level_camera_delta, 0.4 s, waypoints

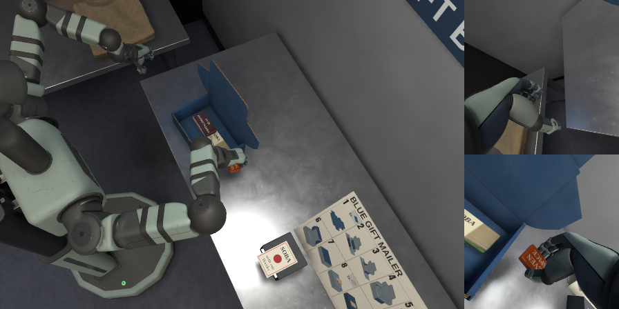R 50 1172 463, 1 100 -1, 91 0 41, 35, tips 13 14 105, 18 61 105, 4 60 105, -11 60 102. L -286 1159 856, -1 100 0, -42 0 -91, 59, tips 13 -3 105, 18 -75 105, 3 -75 105, -10 -76 102. Base. Camera 2097, 4 92 39, 100 -4 0

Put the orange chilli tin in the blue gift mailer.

R450490590499485500485t499522495i500488497m500493498r500498499 L500500500500500500501t500501500i500500500m500499500r500500500 B500500500
